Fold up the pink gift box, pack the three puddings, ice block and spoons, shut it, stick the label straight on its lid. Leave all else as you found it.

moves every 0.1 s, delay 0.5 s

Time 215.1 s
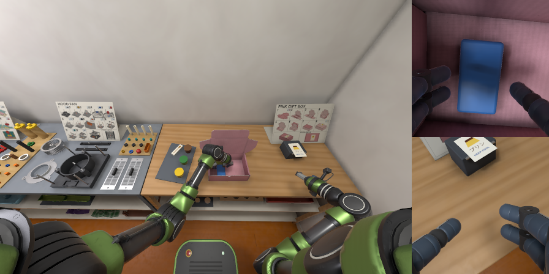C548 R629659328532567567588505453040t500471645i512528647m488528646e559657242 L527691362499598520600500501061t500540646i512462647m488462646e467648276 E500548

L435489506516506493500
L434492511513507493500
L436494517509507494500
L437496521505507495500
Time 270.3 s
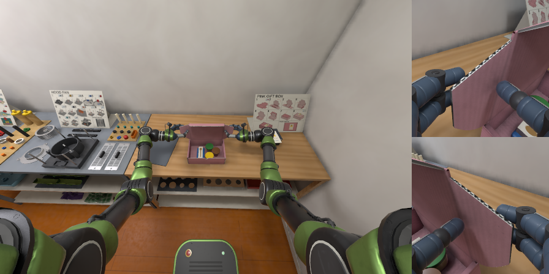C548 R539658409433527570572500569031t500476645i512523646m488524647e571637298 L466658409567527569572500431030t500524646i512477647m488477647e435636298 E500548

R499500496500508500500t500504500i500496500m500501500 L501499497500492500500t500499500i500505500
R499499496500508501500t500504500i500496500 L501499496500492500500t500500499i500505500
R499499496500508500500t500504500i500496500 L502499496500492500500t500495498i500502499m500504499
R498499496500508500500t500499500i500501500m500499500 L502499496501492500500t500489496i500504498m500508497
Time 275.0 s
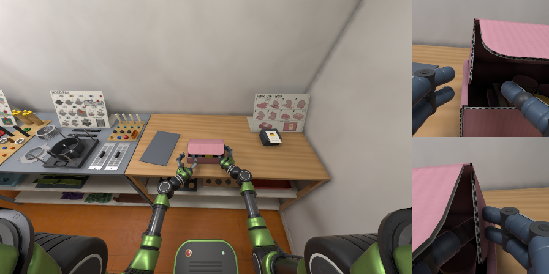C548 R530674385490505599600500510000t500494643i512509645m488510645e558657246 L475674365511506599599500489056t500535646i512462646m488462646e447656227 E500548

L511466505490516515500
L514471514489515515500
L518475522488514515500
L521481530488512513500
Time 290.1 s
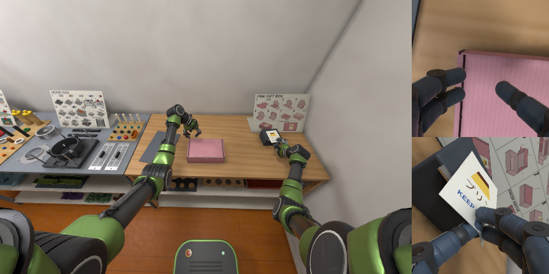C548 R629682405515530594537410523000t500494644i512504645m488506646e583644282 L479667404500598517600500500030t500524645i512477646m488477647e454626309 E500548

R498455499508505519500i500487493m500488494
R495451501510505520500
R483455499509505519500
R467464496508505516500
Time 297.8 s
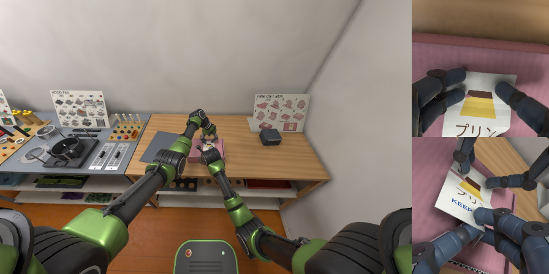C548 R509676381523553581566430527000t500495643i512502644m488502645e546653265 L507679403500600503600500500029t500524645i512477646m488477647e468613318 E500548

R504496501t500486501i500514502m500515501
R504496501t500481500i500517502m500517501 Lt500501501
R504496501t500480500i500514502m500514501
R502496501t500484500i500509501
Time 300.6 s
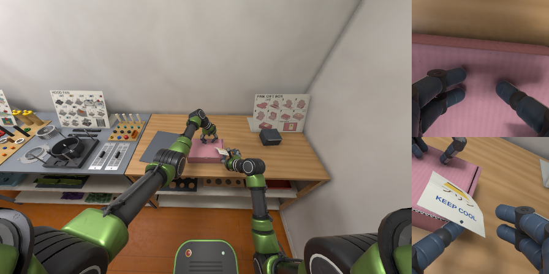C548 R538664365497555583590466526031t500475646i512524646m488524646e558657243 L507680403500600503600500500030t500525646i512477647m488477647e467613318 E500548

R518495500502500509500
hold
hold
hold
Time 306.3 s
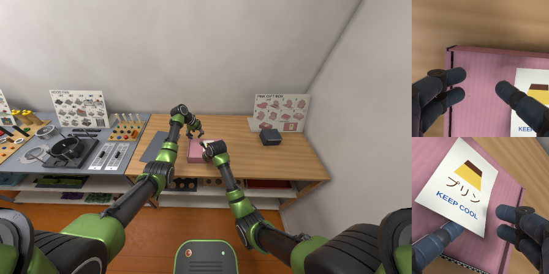C548 R513676380518567572569439539032t500475645i512524646m488524646e546652270 L485669403500599511600500500030t500524646i512477647m488477647e457624311 E500548

L516512491
hold
hold
hold
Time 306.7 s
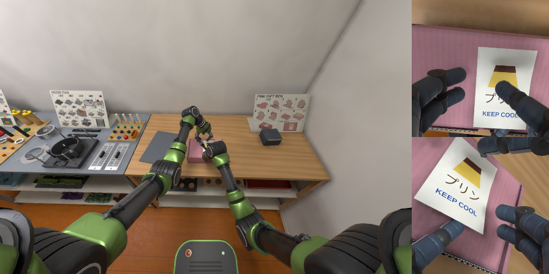C548 R513676380519567572569439538032t500475645i512524646m488524646e546652269 L500672398499600504600501500030t500524646i512477647m488477647e463623311 E500548

hold
L499503499
L499506499
L499509499
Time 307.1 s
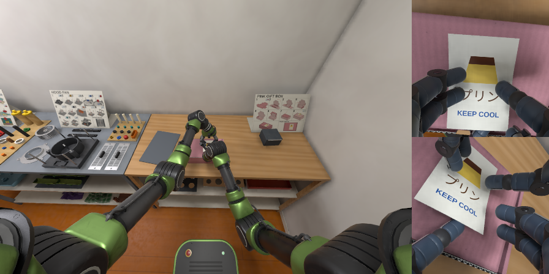C548 R513676380519567572569439539032t500475645i512524646m488524646e546652269 L506676395499600502600501500030t500524646i512477647m488477647e466624310 E500548

L499509499
L499510499
L499509499
L499508498
hold
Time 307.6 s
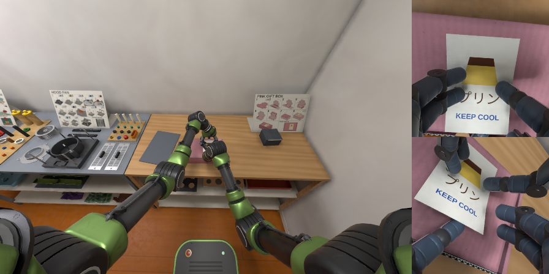C548 R513676380519567572569439539032t500475645i512524646m488524646e546652269 L506678395500600503600500500030t500524646i512477647m488477647e466624310 E500548

hold
R500500497
R500500494
R500500491
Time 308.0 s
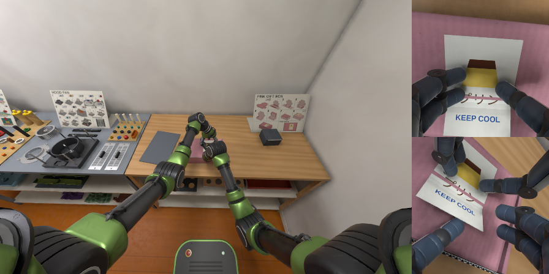C548 R513676380519567572569439538032t500475645i512524646m488524646e546652270 L506680395500600503600500500030t500524646i512477647m488477647e466624310 E500548

R500500490 Li500499500
R500500487
R499499484
R499497481
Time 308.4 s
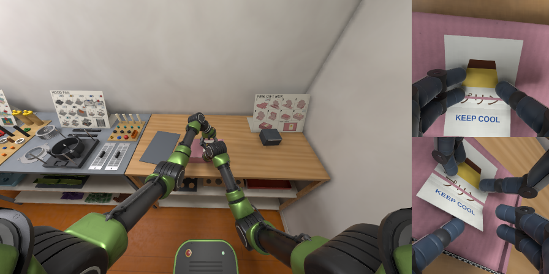C548 R513676380519567572569439538032t500475645i512524646m488524646e546652270 L506680396500600503600500500030t500524645i512477647m488477647e466624311 E500548

R499497481
R500498486
hold
hold
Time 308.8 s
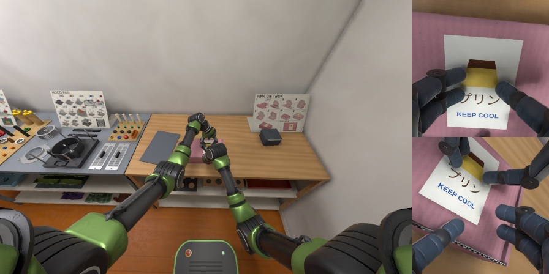C548 R513676376519567572569439538032t500475645i512524646m488524646e547653268 L506680396500600503600500500030t500524645i512477646m488477647e466623311 E500548

hold
hold
hold
hold
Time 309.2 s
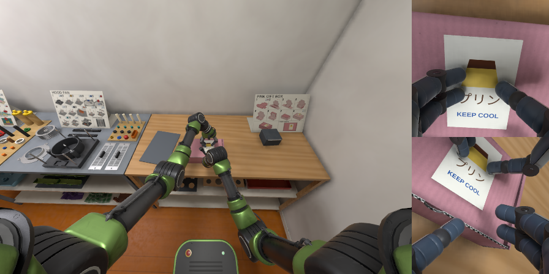C548 R513675371519567572569439538032t500475645i512524646m488524646e548654263 L506680396500600503600500500030t500524645i512477646m488477647e466623311 E500548

hold
R500500501
hold
Lm500501500
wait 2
R501490488500500501500 L499507498
R505481478500501502500 L499506497
R518476475502502508500 L499506492i500500501
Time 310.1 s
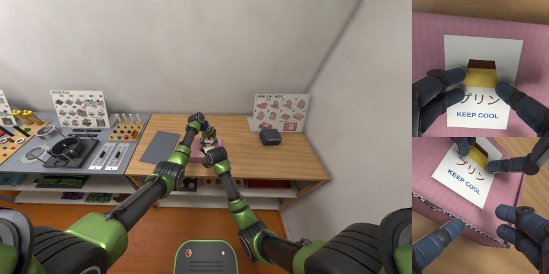C548 R513675371519567572569439538032t500475645i512524646m488524646e548654263 L506680396500600503600500500030t500524645i512477646m488477646e466623311 E500548

R533479480504503515500 L499506486
R545483488505504520500 L499506481
R550486492506504522500 L499506479
R551487495506504523500 L499506478
R551488496506505523500 L499506479i500498501
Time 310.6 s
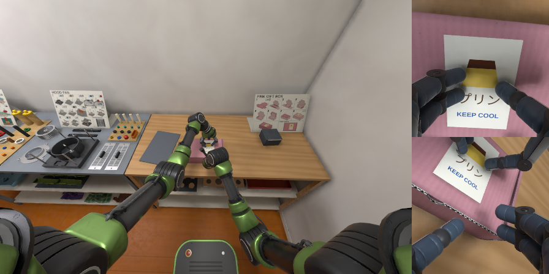C548 R514672367518567572570440538032t500475645i512524646m488524646e549655261 L506680396500600503600500500030t500524645i512477646m488477646e466624310 E500548

R551489497506505523500 L499506479m500499501
R551489497506505523500 L499506480m500498501
R550490497506505523500 L499506484t500501501
R548489497506505522500 Li500498500m500498501
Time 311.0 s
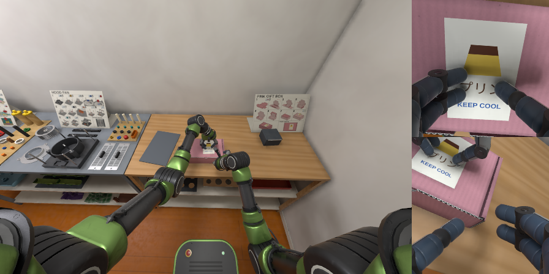C548 R528666362506566575584456532032t500475645i512524646m488524646e555657250 L506680391500600504600500500028t500523645i512478647m488478646e465628306 E500548

R541492497505504518500 Lm500498501
R533493497504503514500 Lt500502501
R520496498503502509500
hold
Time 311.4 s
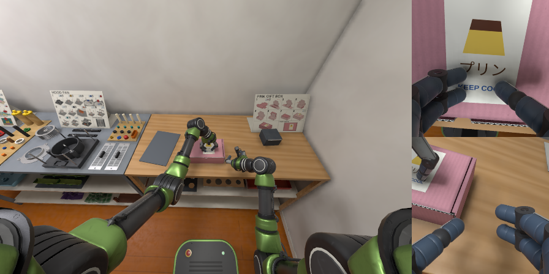C548 R545662362492561579594479526032t500475645i512524646m488524646e558657243 L506680385500600504600500500028t500523645i512478647m488478646e465633301 E500548

Lt500503501
Lm500498501
hold
hold
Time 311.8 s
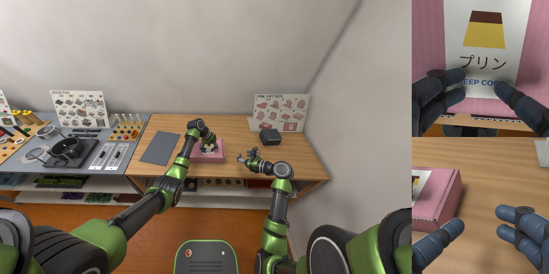C548 R558659361484554583598498521032t500475645i512524646m488524646e558657241 L506680384500600503600500500029t500523646i512477647m488478647e464634300 E500548

Lt500504500
Lm500497500
R499499499
Lt500503501
Lm500497501
Lt500499500i500501500m500501500
Lt500496499i500504499m500504499
Lt500494498i500505499m500505499
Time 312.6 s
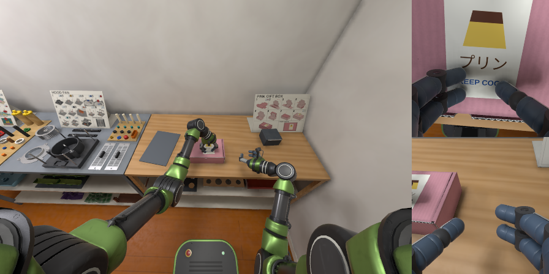C548 R559659361483553583598500520032t500475645i512524646m488524646e558657241 L506680384500600503600500500030t500524645i512477646m488477646e464634300 E500548

hold
L499504498t500492498i500506499m500506499
L503504499t500492498i500507499m500507499
L506504499t500493498i500507499m500507499
L507503500t500494499i500507499m500506499
L505503500t500496499i500505499m500505499
L503502499t500496499i500505499m500505499
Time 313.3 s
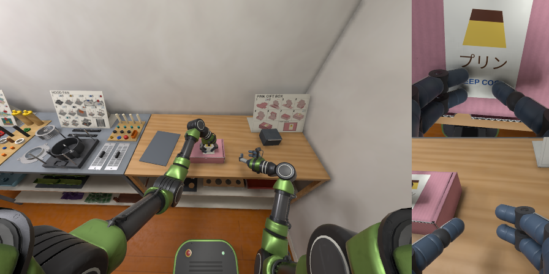C548 R559659361483553583598500520032t500475645i512524646m488524646e558657241 L506680384500600503600500500022t500520643i512480645m488480645e464634300 E500548

Li500504500m500504500
Lt500497500m500503500
L499499499i500503500m500503500
Lt500498500
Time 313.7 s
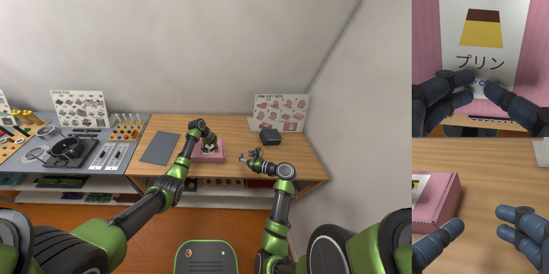C548 R559659361483553583598500520032t500475645i512524646m488524646e558657241 L507681384499600503600501500007t500511641i512487644m488487644e465634300 E500548

Lt500497500i500503500m500503500
hold
hold
L501501506t500511504i500491503m500492503
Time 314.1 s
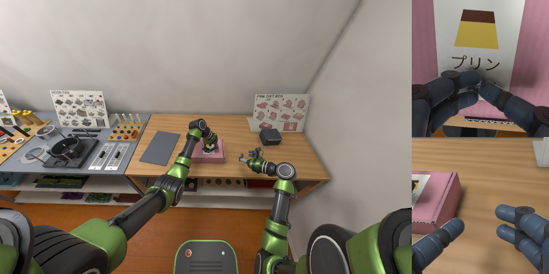C548 R559659361483553583598500520032t500475645i512524646m488524646e558657241 L508681384500600503600500500000t500507641i512492643m488492643e466634300 E500548

L503502513m500491503
L503502519t500510504i500491504m500491504
L501503522t500508503i500493503m500493503
L500504523t500507502m500494502
L499504524500500501500t500506502i500495502m500494502
L498505524t500505502
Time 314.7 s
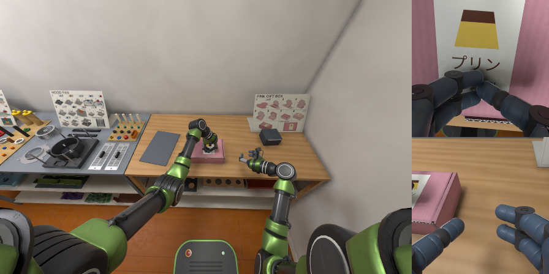C548 R559659361483553583598500520032t500475645i512524646m488524646e558657241 L508681384500600503600500500000t500506642i512493644m488494644e465633300 E500548

L498505524
L498505524
L498506522t500503502i500497501
L498506515m500498501
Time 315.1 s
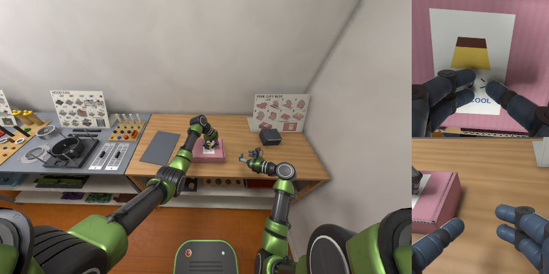C548 R559659361483553583598500520032t500475645i512524646m488524646e558657242 L509680392500600503600500500011t500515645i512486646m488486646e467626308 E500548

hold
Lm500499501
Lt500502501i500499500
Lm500500501
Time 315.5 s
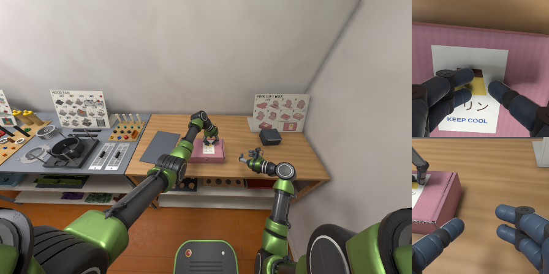C548 R559659361483553583598500520032t500475645i512524646m488524646e558657242 L509680400499600502600501500015t500517645i512485647m488484647e468616316 E500548

Li500500501m500501500
L497507500t500511501i500493500m500491500
L495507499t500514500i500492499m500488499
L493506499t500515500i500490499m500487499
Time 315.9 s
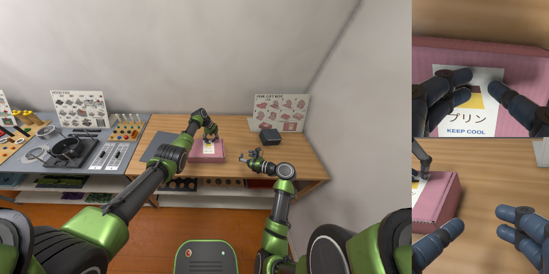C548 R559659361483553583598500520032t500475645i512524646m488524646e558657242 L509679404499600503600501500016t500516646i512483647m488484647e469608321 E500548

L493506498t500514501i500492500m500490500
L493505498i500494501
L493505497t500506501i500497500
L494505497t500495500i500504500m500504500
Lt500488498i500508499m500509499
Lt500485496i500510498m500511498
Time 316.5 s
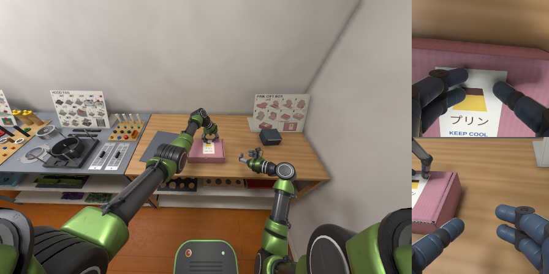C548 R559659361483553583598500520032t500475645i512524646m488524646e558657242 L508680404499600503600501500028t500523644i512478646m488476646e469608321 E500548

hold
Lt500495499
Lt500510504i500492503m500495503
L500501497t500513504i500487503m500490503
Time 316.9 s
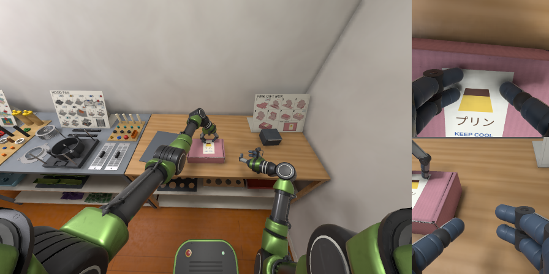C548 R559659361483553583598500520032t500475645i512524646m488524646e558657241 L507680404500600503600500500038t500529645i512475646m488472646e468610320 E500548

L499491497t500520503i500478503m500482503
L495480496500500500500t500519502i500479502m500481502
L486469494503500499500t500514501m500488501
L475464490506500499500t500503500i500500499m500499499
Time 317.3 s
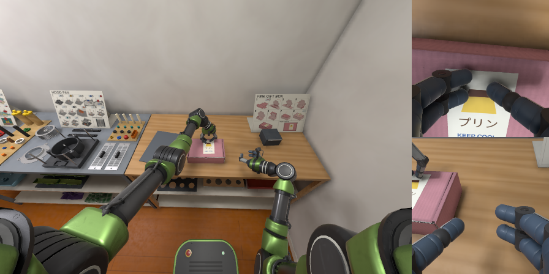C548 R559659361483553583598500520032t500475645i512524646m488524646e558657241 L506680404499600503600501500015t500514641i512484644m488481644e468610320 E500548

L460469482509500500500t500498500i500505499m500504499
L449475477512500500500t500496500i500506499
L441481473514500500500
L438483473515500500500
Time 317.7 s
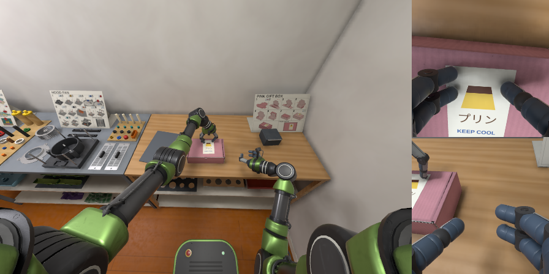C548 R559659361483553583598500520032t500475645i512524646m488524646e557657241 L506678403499600503600501500050t500533645i512465647m488466647e467612318 E500548

L437484473515500500500m500501500
L438484474515500500500
L438484474514501500500
L438484474514500500500
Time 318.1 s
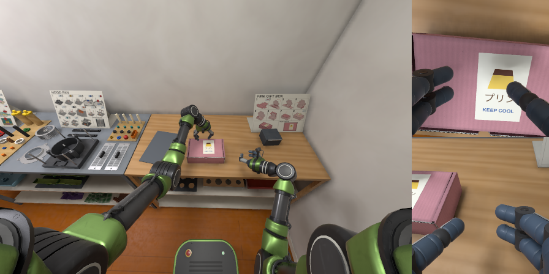C548 R559659361483553583598500520032t500475645i512524646m488524646e557657241 L495667399499599512600501500053t500536646i512465647m488466647e461626309 E500548

L439485474514500500500
L442486475514500500500
L451487479512500500500
L461489484510500500500
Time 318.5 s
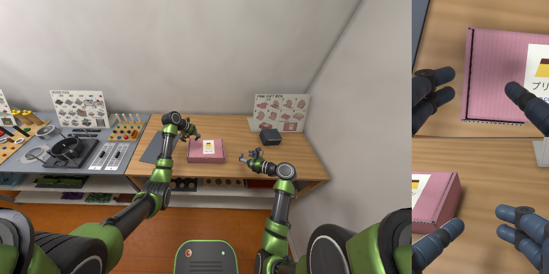C548 R559659361483553583598500520032t500475645i512524646m488524646e558657241 L475661391500595530600500500051t500534646i512466646m488466647e451640294 E500548

L476493490
hold
L497499498
hold
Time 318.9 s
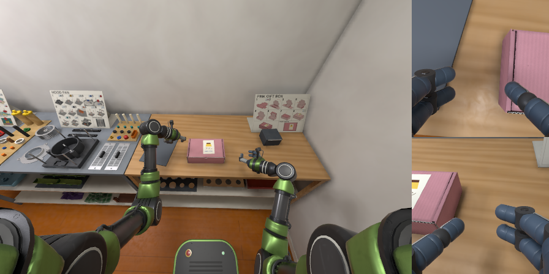C548 R559659361483553583598500520032t500475645i512524646m488524646e558657241 L454656383500589545600500500051t500534646i512466646m488467647e444647282 E500548

hold
hold
hold
hold
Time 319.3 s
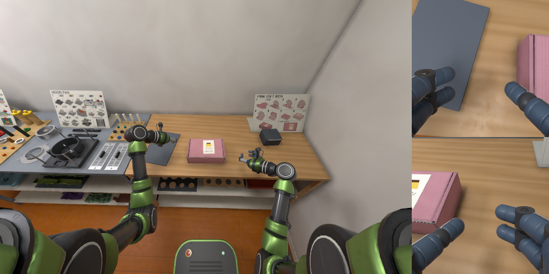C548 R559659361483553583598500520032t500475645i512524646m488524646e558657241 L444653379501585553600500499051t500534646i512466646m488467647e441650277 E500548

hold
hold
hold
hold
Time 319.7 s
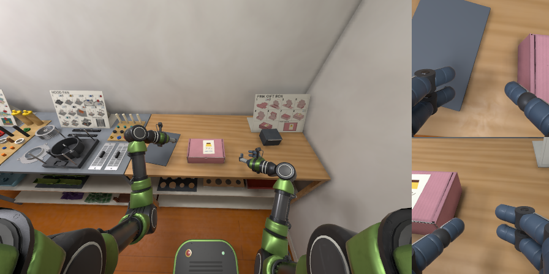C548 R559659361483553583598500520032t500475645i512524646m488524646e558657241 L444653379500585553600500500051t500534646i512466646m488467647e440650276 E500548

hold
hold
hold
hold
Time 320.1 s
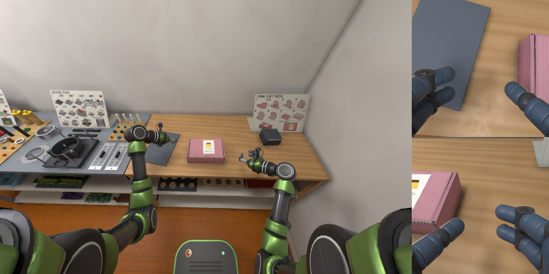C548 R559659361483553583598500520032t500475645i512524646m488524646e558657241 L444653379500585553600500500051t500534646i512466646m488467647e440650277 E500548

done
